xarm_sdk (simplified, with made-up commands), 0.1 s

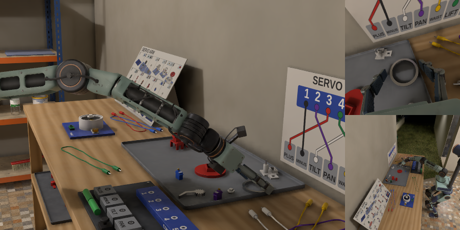R 817 -373 27, 76 0 -65, -1 -100 0, 105. Base. Camera 95 -1374 540, 40 88 -25, 91 -41 1
arm.set_servo_cartesian([816.9, -373.0, 26.7, -179.7, -49.6, -0.5])
arm.set_gripper_position(644)
base.move(0.0, 0.0, 0.0)

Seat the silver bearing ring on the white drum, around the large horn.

arm.set_servo_cartesian([816.7, -373.5, 26.9, -179.7, -49.6, -0.4])
arm.set_gripper_position(666)
base.move(-0.2, 0.0, 0.0)
